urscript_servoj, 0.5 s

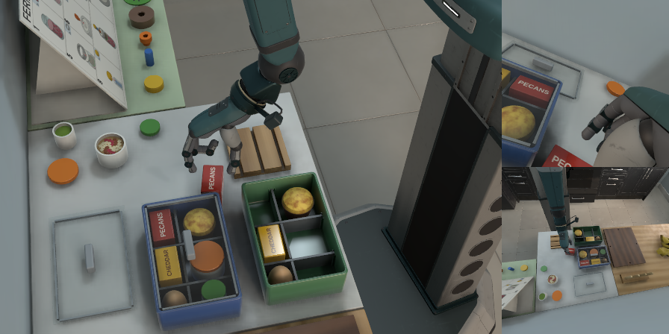R joints 5 72 120 -52 26, 491 -8 82, 12 25 -96, 91 -42 1, 34, tips 15 13 124, 15 81 125, 6 44 74. Torso joints 942. Camera 725 746 1076, -24 -57 -78, -93 38 0
servoj([0.0851, 1.2643, 2.0885, -0.9137, 0.4469])
rq_move(165)
set_thumb([0.015, 0.013, 0.124])
set_index([0.015, 0.081, 0.125])
set_middle([0.006, 0.044, 0.074])
set_torso([0.942])

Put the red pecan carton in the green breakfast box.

servoj([0.0928, 1.3186, 2.0409, -0.9168, 0.4159])
